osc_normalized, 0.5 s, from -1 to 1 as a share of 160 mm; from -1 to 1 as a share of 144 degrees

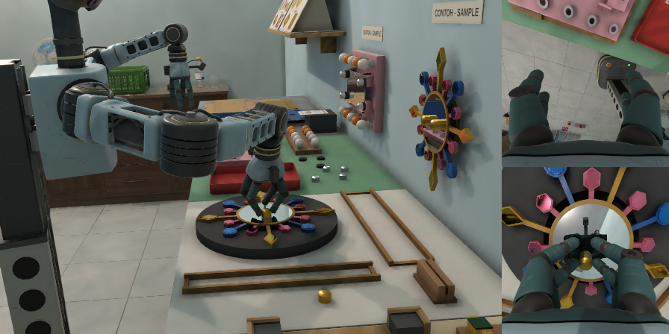R 433 -214 61, -2 22 -98, 100 8 0, 15, tips 19 -16 131, 19 15 131, -19 18 132, -19 -18 132. L 382 395 227, 0 0 -100, 0 -100 0, 112, tips 19 66 131, 19 -66 131, -19 -66 131, -19 66 131. Base. Camera 53 -1240 488, 31 90 -29, 94 -34 -4

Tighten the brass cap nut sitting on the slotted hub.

[0.088, -0.058, 0.000, -0.002, 0.002, -0.423, 0.71, 0.000, 0.000, 0.000, 0.000, 0.000, 0.000, 0.000, -0.016, -0.002, 0.000, 0.012, 0.003, 0.000, 0.000, 0.000, 0.000, 0.000, 0.000, -1.00, 0.000, 0.000, 0.000, 0.000, 0.000, 0.000, 0.000, 0.000, 0.000, 0.000, 0.000, 0.000, 0.000, 0.000, 0.000]
